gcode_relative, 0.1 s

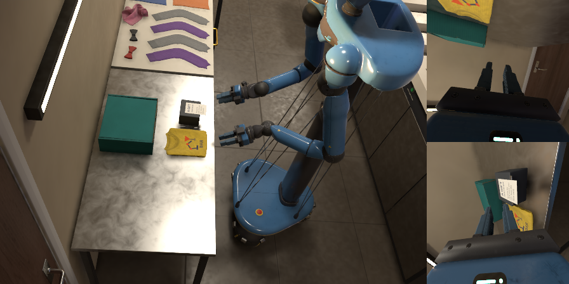R 435 -130 173, 89 -1 -45, -45 1 -89, 24. L 429 159 189, 93 16 -34, -17 99 0, 26. Base. Camera 663 1309 1653, -10 -61 -79, -99 0 13

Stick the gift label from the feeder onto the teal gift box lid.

T1 G91 G1 X0.4 Y0.4 Z-7.5 A0.0 B-2.0 C-0.4 S23.9
